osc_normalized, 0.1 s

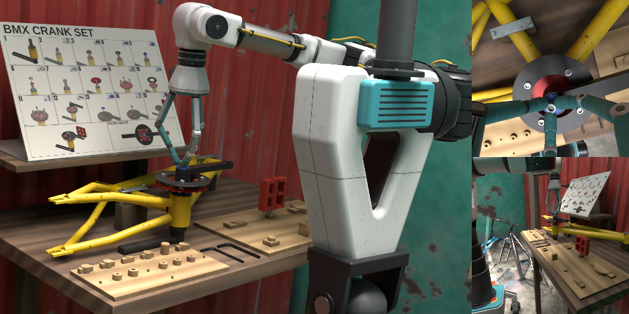R 550 -33 182, 1 0 -100, -62 -78 0, 8, tips 0 -9 199, 10 6 199, -9 5 199. Base. Camera -675 800 531, 76 -61 -22, -60 -79 11

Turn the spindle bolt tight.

[-0.007, -0.005, 0.000, 0.010, 0.013, 0.000, 1.00, 0.000, 0.000, 0.000, 0.000, 0.000, 0.000, 0.000, 0.000, 0.000, 0.000, 0.000, 0.000]
